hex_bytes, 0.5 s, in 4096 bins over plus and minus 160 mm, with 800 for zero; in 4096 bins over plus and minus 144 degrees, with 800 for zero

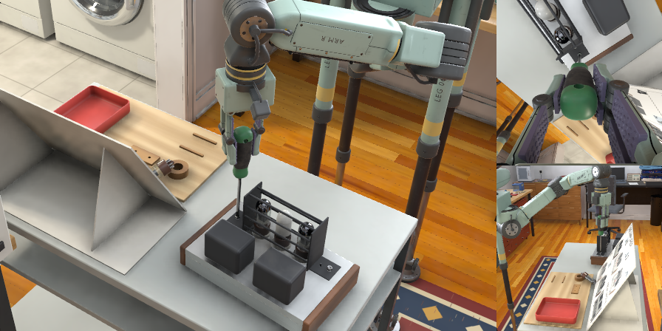R 26 813 998, 0 100 0, -95 0 -33, 31. Base. Camera 1037, 3 65 76, 100 -4 0

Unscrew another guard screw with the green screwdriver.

7E97DD7F18057FE49FD7E800800800
